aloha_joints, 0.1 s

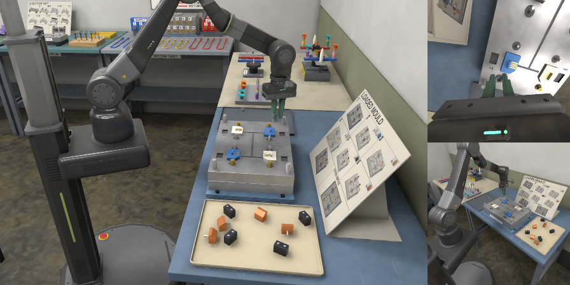R joints 9 50 68 0 63 82, 635 -155 146, 0 1 -100, -100 2 0, 14. Torso joints 504. Base. Camera 104 -1207 687, 23 84 -49, 96 -28 -2
[0.157, 0.865, 1.185, 0.008, 1.092, 1.435, 0.13, 0.504, 0.000, 0.000, 0.000]

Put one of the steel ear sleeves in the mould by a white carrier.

[0.242, 0.844, 1.236, 0.003, 1.071, 1.428, 0.00, 0.504, 0.000, 0.000, 0.000]
